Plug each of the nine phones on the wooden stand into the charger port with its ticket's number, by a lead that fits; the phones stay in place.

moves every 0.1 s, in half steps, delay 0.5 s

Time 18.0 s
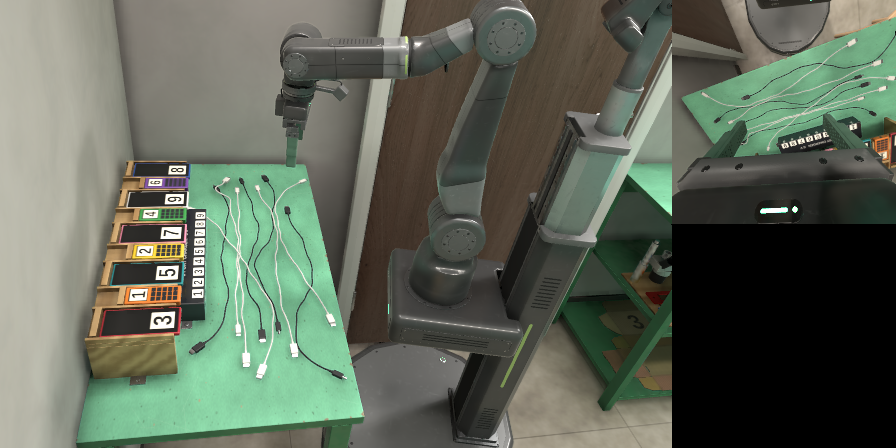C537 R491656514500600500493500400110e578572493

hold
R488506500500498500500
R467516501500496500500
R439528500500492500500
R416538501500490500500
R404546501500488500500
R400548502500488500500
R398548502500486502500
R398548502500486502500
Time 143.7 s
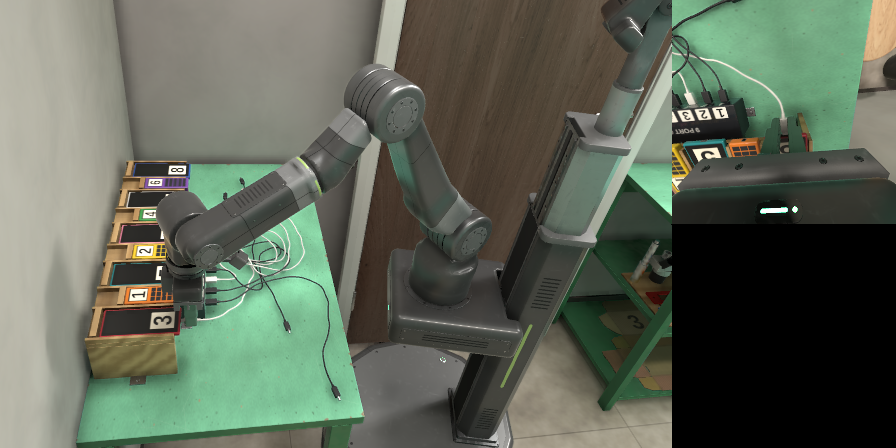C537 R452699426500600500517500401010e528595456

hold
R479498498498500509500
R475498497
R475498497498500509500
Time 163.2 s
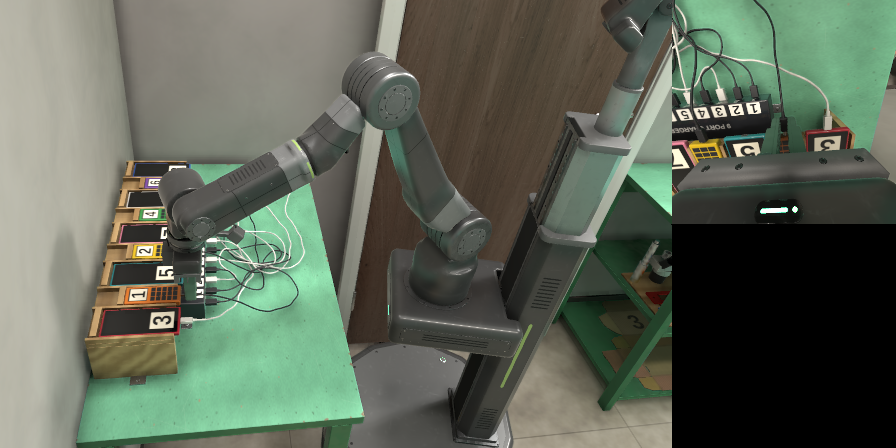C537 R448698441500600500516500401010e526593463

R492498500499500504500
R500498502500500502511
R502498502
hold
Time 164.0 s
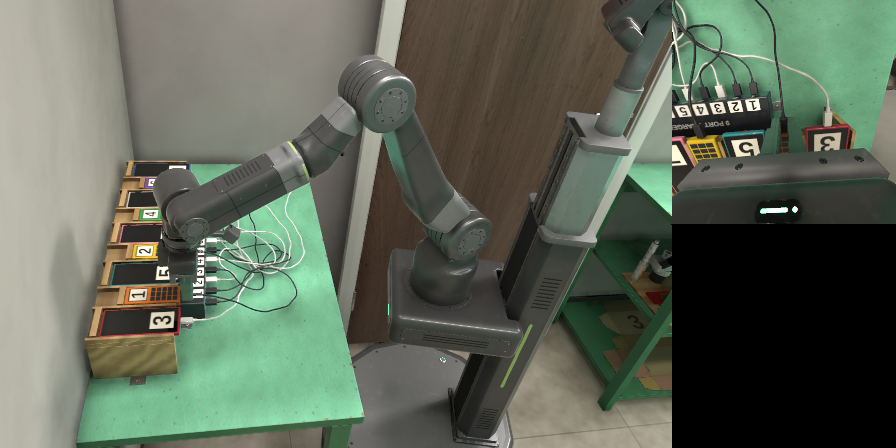C537 R447698441501600500517500401012e525594463

hold
R503498504
hold
hold
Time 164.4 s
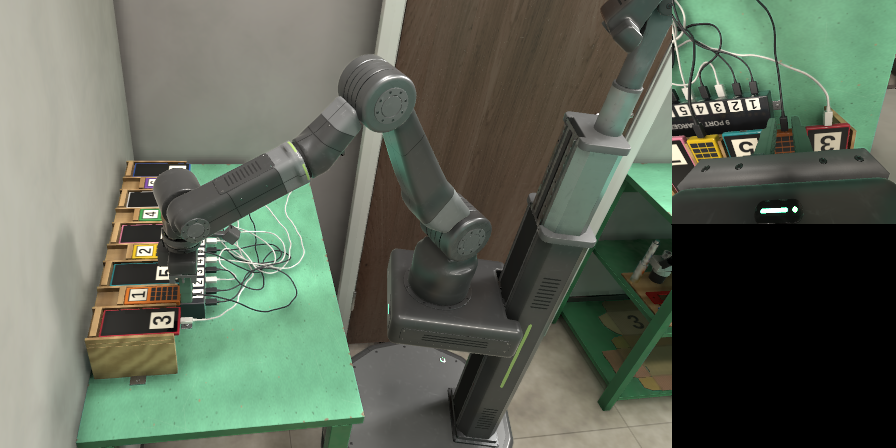C537 R447698441500600500517500401021e525594463

hold
R512478510500504500500
R523462522498508500500
R530470559498522500500
R536492595500536498500
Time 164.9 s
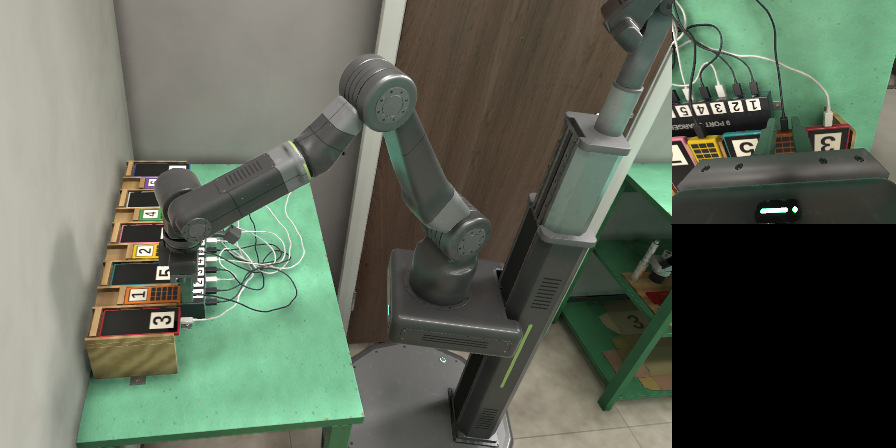C537 R447698441500600500517500401021e525594463

R537502613500544498500
R537504613500546500500
R540502614502546500500
R540502614502546500500
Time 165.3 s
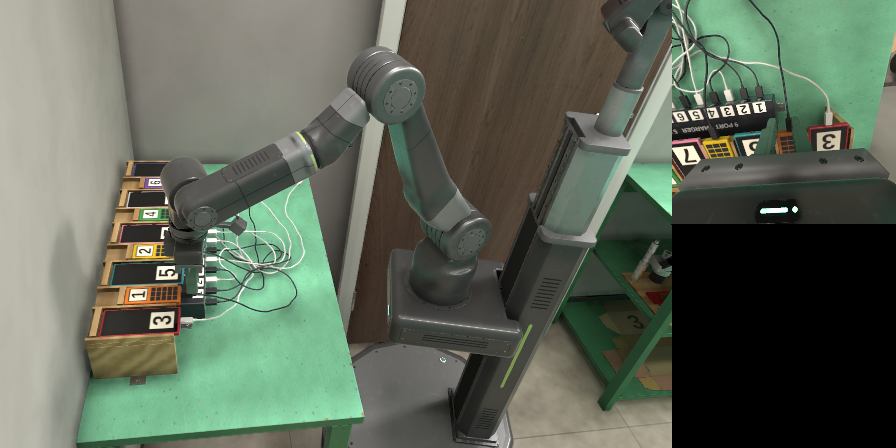C537 R450694445499600499512499401021e528591465

R537504613500546500500
R537504613500544500500
R537504613502544500500
R539504612502546500500
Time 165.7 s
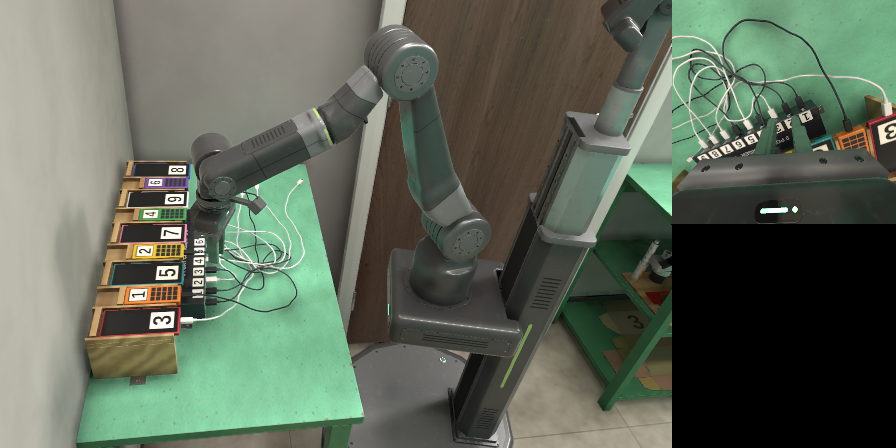C537 R458694469500600499479499402021e534585476

R539504612502546500500
R537504613500544500500
R537504613500544500500
R537504613502546500500
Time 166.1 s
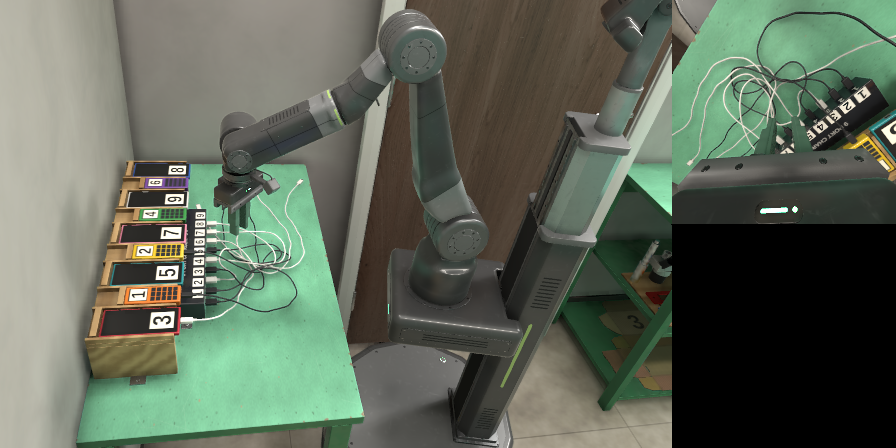C537 R466695493500600499447499415021e539582486

R537504613502546500500
R537504613502544500500
R537504613502544500500
R537504611502546498500
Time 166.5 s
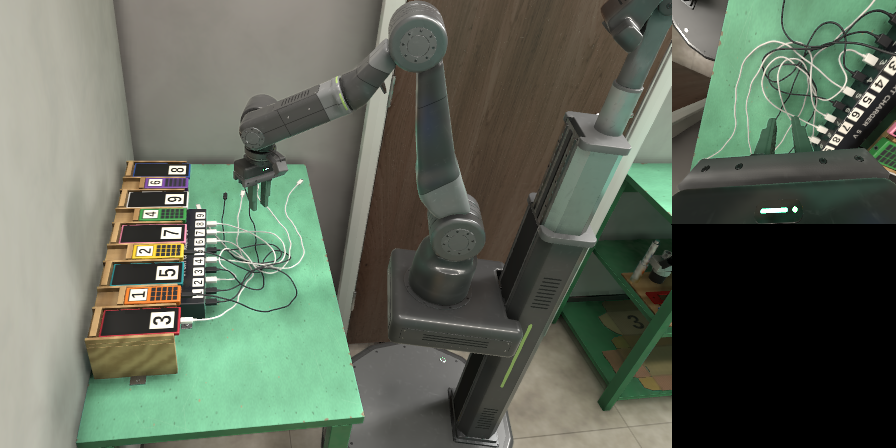C537 R474696518500600499421499438021e543580495

R537504611500546498500
R537506611502544500500
R536518609502546500500
R533532601502548500500
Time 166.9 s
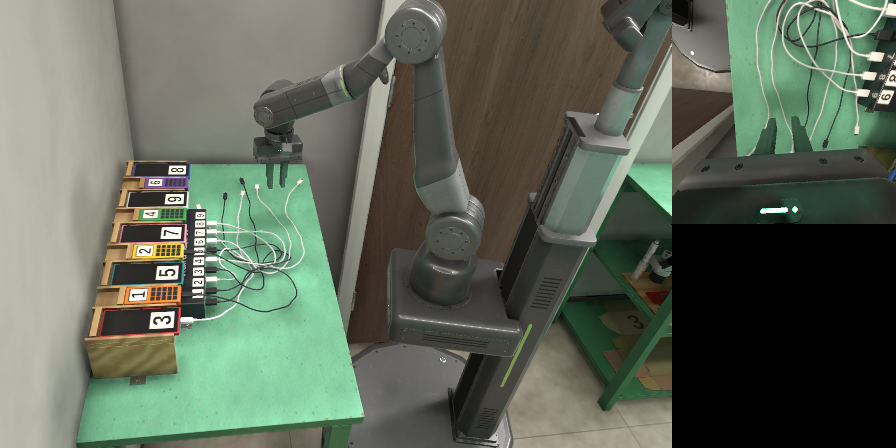C537 R482697543500600499405499469021e543580505

R527560584502548500500
R521580561502544500500
R514574538502532500500
R508552519502518500500
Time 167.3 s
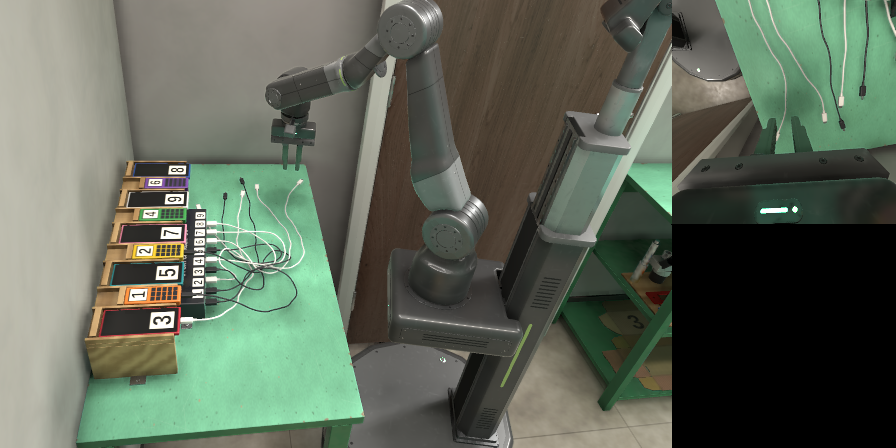C537 R490699568500600499400500503021e542583516

R505524505500508500500
R502506500
hold
hold
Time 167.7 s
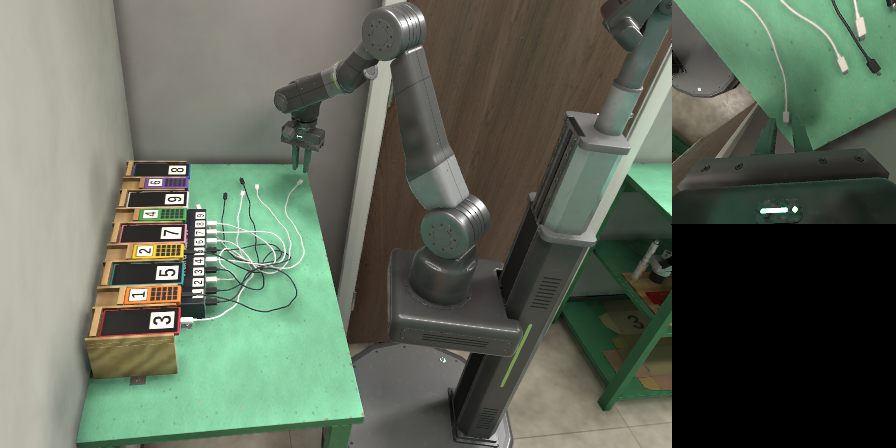C537 R495713585500600499407501537021e537590530

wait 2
R499498496
hold
R501498496
hold
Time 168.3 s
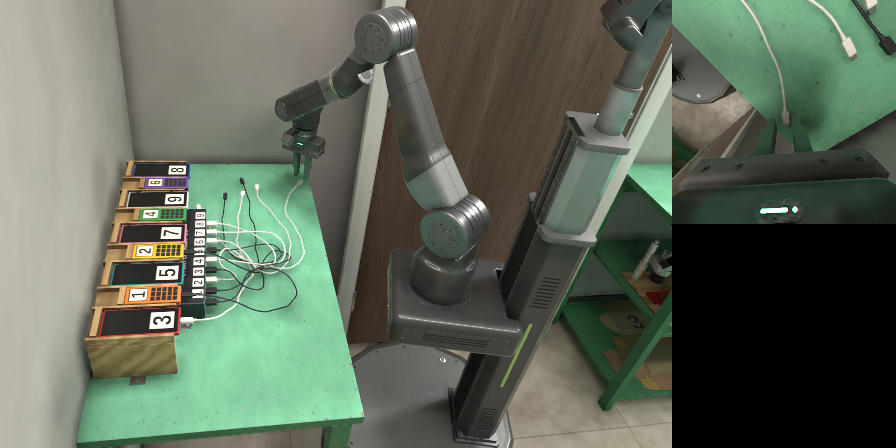C537 R496718586500600499409501542021e534594534

hold
R500508498502500502500
R500520498
R500524498
R500522500
R502514500
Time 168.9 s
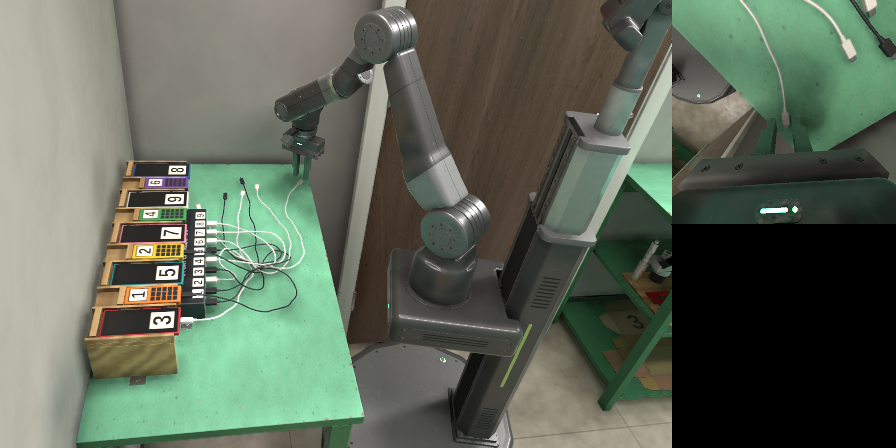C537 R495718586500600499409501542021e534594534

hold
R502498498
R500498498500500500479
hold
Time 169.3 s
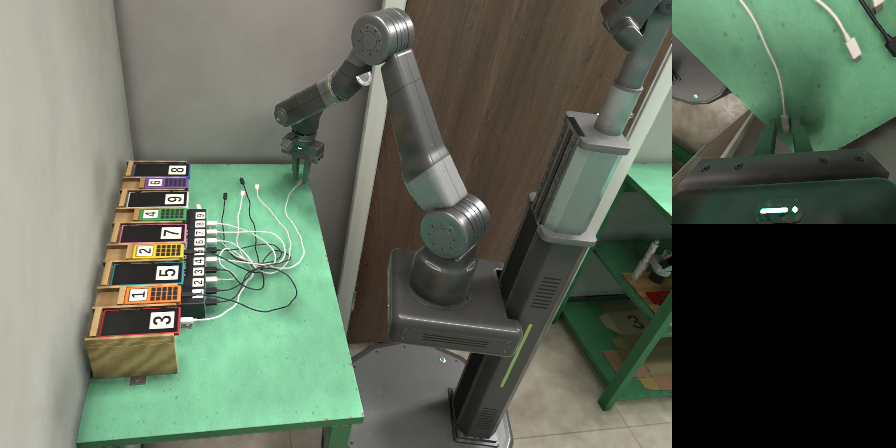C537 R495722586500600500409500542021e532595535

R502498498
hold
hold
hold
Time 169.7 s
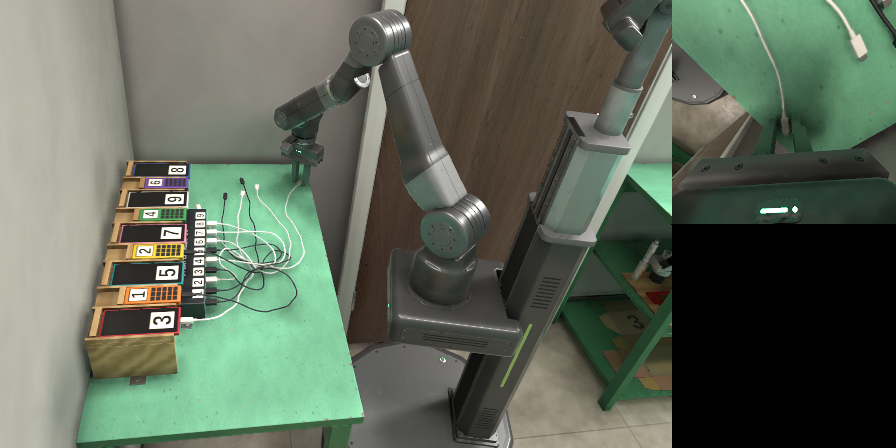C537 R495724586500600500409500542021e531596536

hold
hold
R501474496500496500500
R502446491500492500500
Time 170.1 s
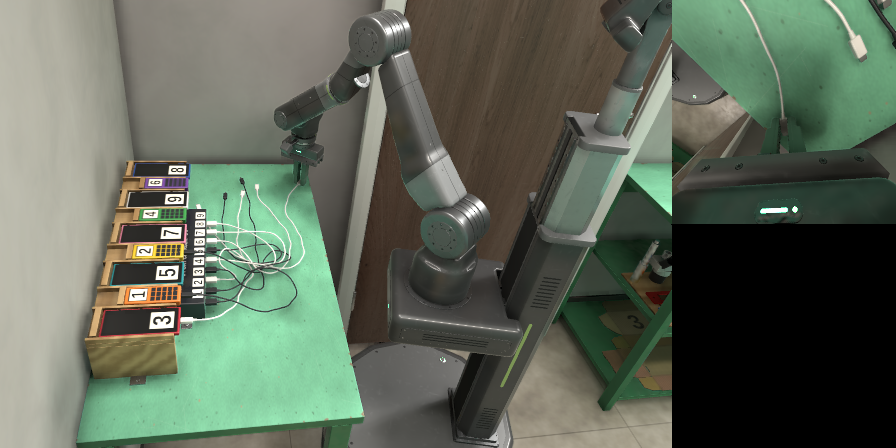C537 R495724586500600500409500542010e531596536

R505418476502476502500
R508404460500460500500
R506402442500452500500
R500410431500448500500
R489432415500446500500
R478458400500446498500
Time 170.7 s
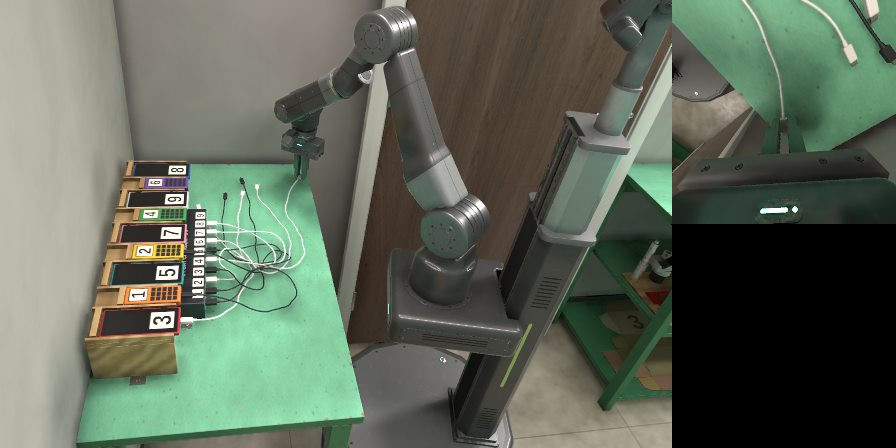C537 R495716585500600500407500537010e534593533

R469482390500448498500
R467496388498450500500
R465500389498452500500
R465500389500452500500
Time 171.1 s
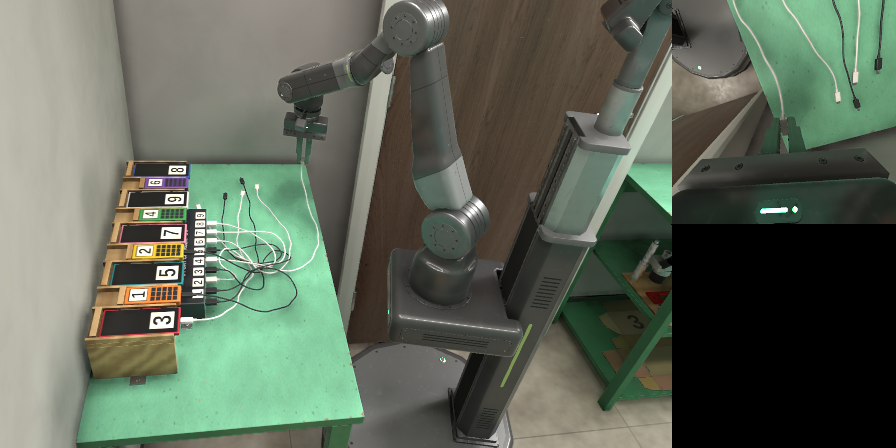C537 R495696572499600501400499500010e545583519

R465502389500452500500
R465502389498452500500
R465500389498452500500
R465500389498452500500
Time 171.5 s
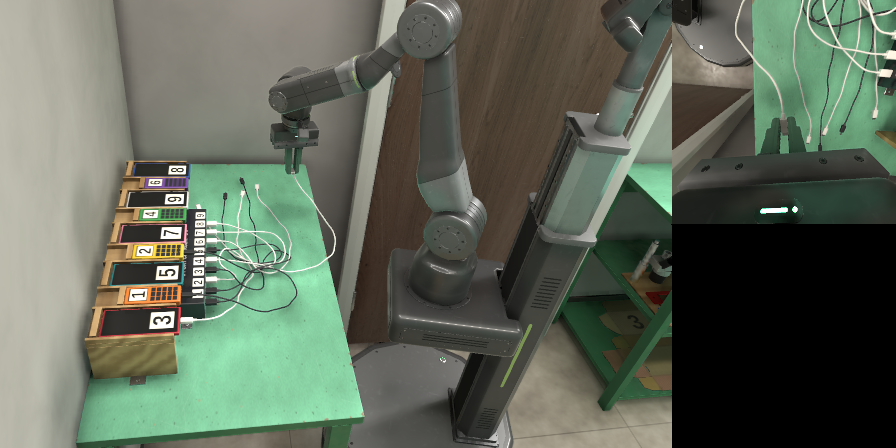C537 R489693548500600500408500462010e550578507

R465502389498452500500
R463502389498452500500
R463500389498452500500
R466500391500452500500
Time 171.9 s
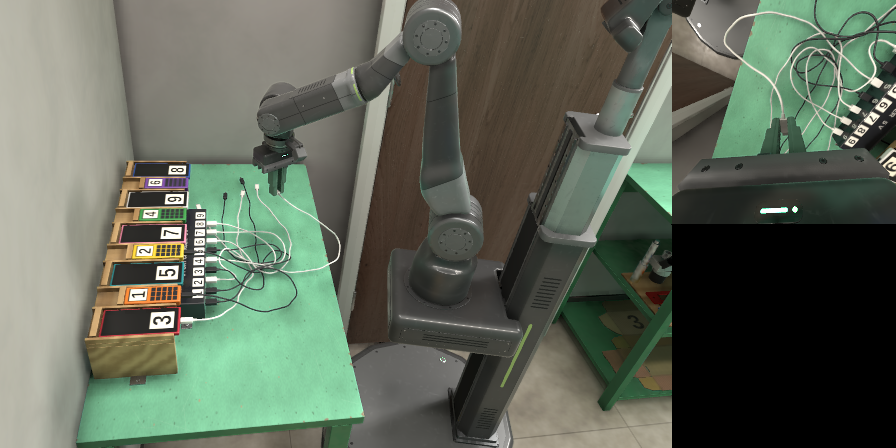C537 R481693524500600501428501431010e549578498

R466500391500452502500
R465502389498452500500
R466502391498454500500
R464502395498456500500
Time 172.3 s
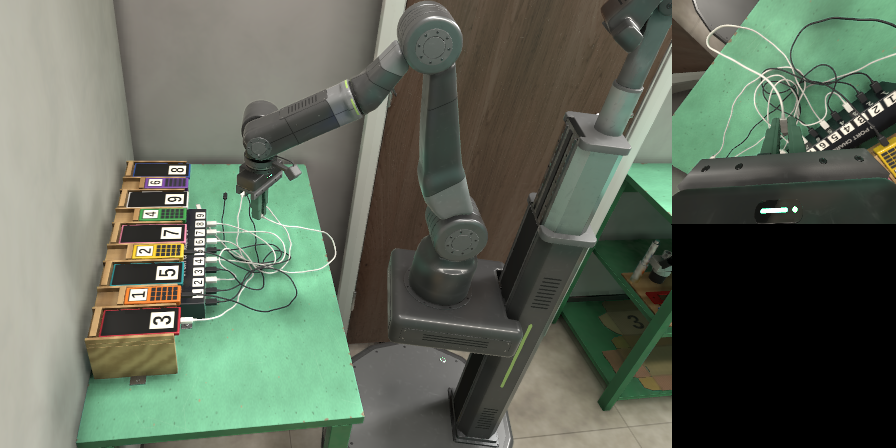C537 R473693500500600501457501410010e547578490

R460506416498464500500
R456514444498476500500
R451522469498488500500
R450524484
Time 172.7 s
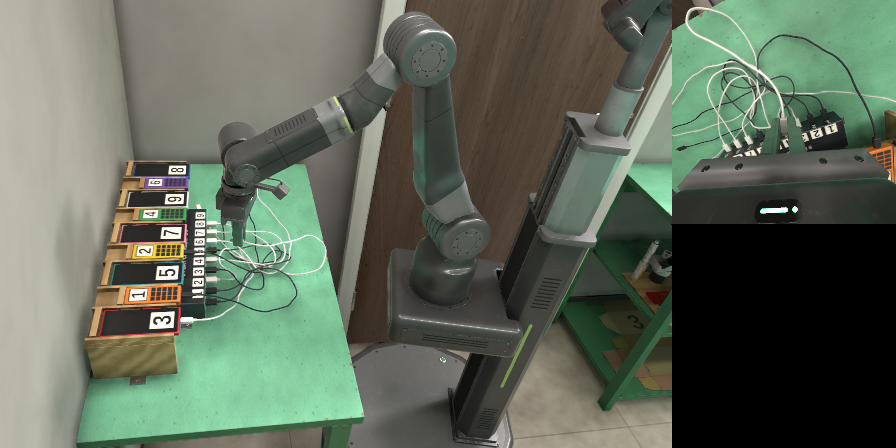C537 R466694475500600501493501400010e542581481

R460516494
R473506497
R488500500500500502500
R496500501
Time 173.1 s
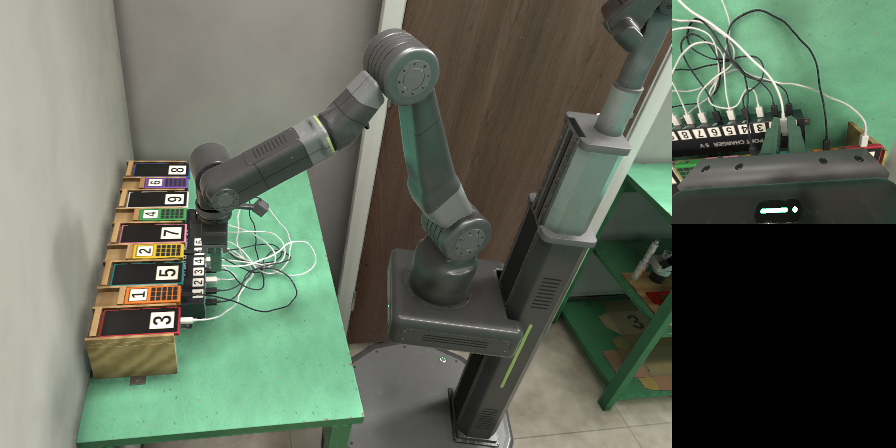C537 R456696459500600500516500401010e534586473

hold
hold
hold
hold
